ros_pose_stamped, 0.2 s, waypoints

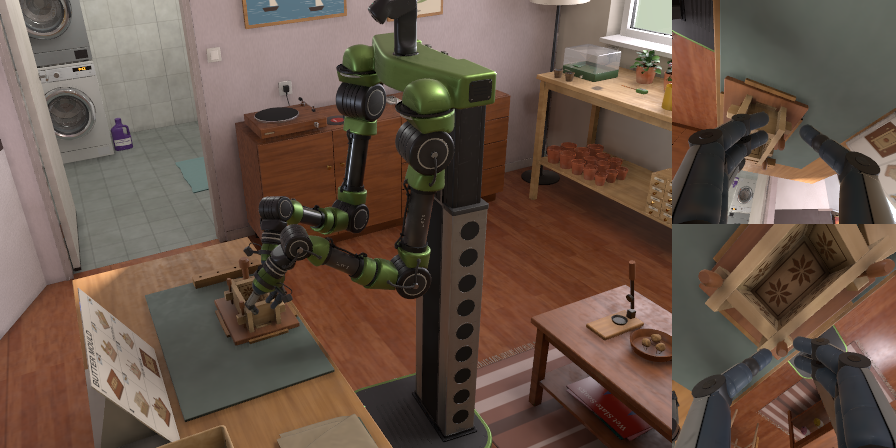R 460 16 975, 0 -6 -100, -52 -85 5, 23, tips 0 -22 145, 12 18 146, -12 18 146. L 519 137 1002, 13 -37 -92, 93 38 -3, 33, tips 0 26 146, 12 -25 146, -12 -25 147. Base. Camera 746 1570 1996, -26 -84 -47, -94 32 -5
right_pose: {position: {x: 0.4597, y: 0.0160, z: 0.9751}, orientation: {x: 0.962, y: -0.270, z: 0.008, w: 0.028}}
right_gripper: {position: 0.0229}
right_thumb: {thumb_x: 0.0000, thumb_y: -0.0218, thumb_z: 0.1451}
right_index: {index_x: 0.0115, index_y: 0.0183, index_z: 0.1463}
right_middle: {middle_x: -0.0115, middle_y: 0.0181, middle_z: 0.1463}
left_pose: {position: {x: 0.5192, y: 0.1369, z: 1.0022}, orientation: {x: 0.544, y: 0.814, z: -0.123, w: 0.160}}
left_gripper: {position: 0.0334}
left_thumb: {thumb_x: 0.0000, thumb_y: 0.0259, thumb_z: 0.1455}
left_index: {index_x: 0.0115, index_y: -0.0246, index_z: 0.1462}
left_middle: {middle_x: -0.0115, middle_y: -0.0245, middle_z: 0.1466}
base: {forward: 0.0000, left: 0.0000, turn_left: 0.000}

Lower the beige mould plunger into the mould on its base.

right_pose: {position: {x: 0.4678, y: -0.0212, z: 0.9936}, orientation: {x: 0.947, y: -0.312, z: 0.050, w: 0.058}}
right_gripper: {position: 0.0587}
right_thumb: {thumb_x: 0.0000, thumb_y: -0.0393, thumb_z: 0.1450}
right_index: {index_x: 0.0115, index_y: 0.0369, index_z: 0.1462}
right_middle: {middle_x: -0.0115, middle_y: 0.0373, middle_z: 0.1462}
left_thumb: {thumb_x: 0.0000, thumb_y: 0.0255, thumb_z: 0.1456}
left_index: {index_x: 0.0115, index_y: -0.0247, index_z: 0.1461}
left_middle: {middle_x: -0.0115, middle_y: -0.0246, middle_z: 0.1466}
base: {forward: 0.0001, left: 0.0000, turn_left: 0.000}
